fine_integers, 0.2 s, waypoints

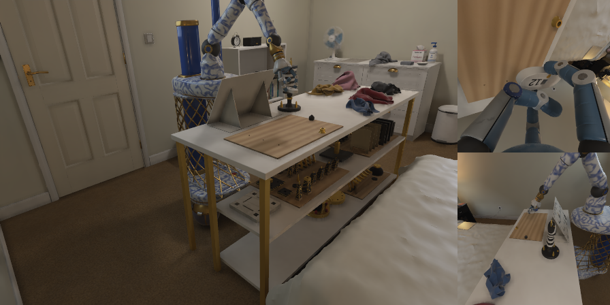R 598 42 963, 51 -14 -85, 82 -23 53, 39, tips 0 28 102, 25 11 148, -25 11 148. Base. Camera 1457 -1092 1249, -70 59 -40, 66 75 -5
59847,4203,96267,21231,16065,4618,3895,0,2845,10226,2452,1070,14784,-2474,1134,14795,0,0,0

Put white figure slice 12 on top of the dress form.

53522,15158,107267,13726,24329,6865,2410,0,2856,10190,1538,884,14545,-1588,983,14567,3,-1,0
